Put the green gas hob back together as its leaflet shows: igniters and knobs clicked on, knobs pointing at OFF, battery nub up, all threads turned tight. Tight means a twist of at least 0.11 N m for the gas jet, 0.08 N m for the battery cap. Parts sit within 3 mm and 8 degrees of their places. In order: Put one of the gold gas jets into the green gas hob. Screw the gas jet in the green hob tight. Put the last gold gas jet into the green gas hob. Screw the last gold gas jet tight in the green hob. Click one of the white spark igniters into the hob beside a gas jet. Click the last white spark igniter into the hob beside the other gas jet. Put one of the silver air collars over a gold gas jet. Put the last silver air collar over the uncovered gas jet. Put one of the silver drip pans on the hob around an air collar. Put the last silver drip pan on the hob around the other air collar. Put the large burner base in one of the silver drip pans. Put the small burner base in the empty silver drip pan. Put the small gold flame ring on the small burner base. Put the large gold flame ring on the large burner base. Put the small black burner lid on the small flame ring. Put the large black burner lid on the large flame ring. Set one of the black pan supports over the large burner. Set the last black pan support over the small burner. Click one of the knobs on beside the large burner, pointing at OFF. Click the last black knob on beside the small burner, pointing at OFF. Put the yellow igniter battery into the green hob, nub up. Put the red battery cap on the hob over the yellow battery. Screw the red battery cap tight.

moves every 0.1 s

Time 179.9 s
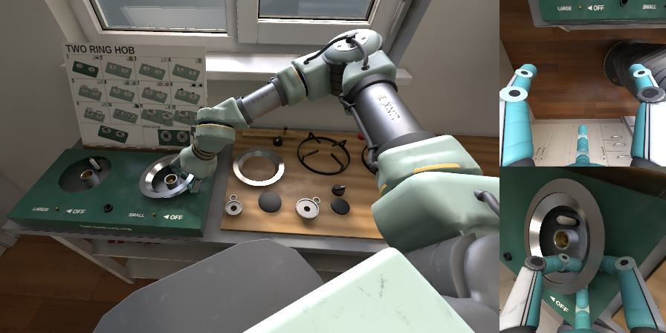C549 R454625347455589509587546482000t500491631i505502631m495502631e545545351 L372570281500600500590500543142t500582647i571459647m429459647e360528214 E475549

hold
R501500499499500496500t500513490i482490483m518490483
R501501499498500491500t500505497i493496495m507496495
R500500500497500486500t500499500i501500500m499500500
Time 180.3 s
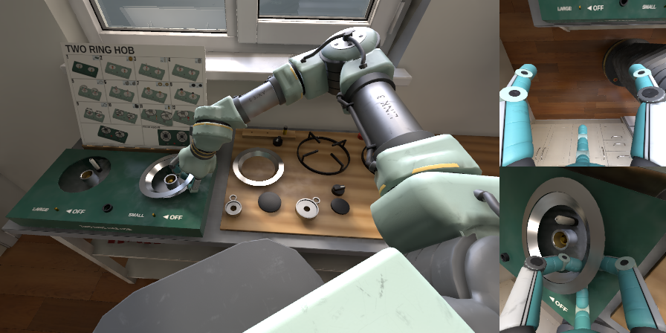C549 R454625347459591509589542482000t500490631i505503631m495502631e542543350 L372570281500600500590500543142t500582647i571459647m429459647e360528214 E475549

R501500500497500483500t500498500i502501500m498501500
R501499499497500482500t500497499i503501499m498501499
R503499498497500483500t500497499i503501499m497501499
R504498498497500486500t500488500i513507500m488507500
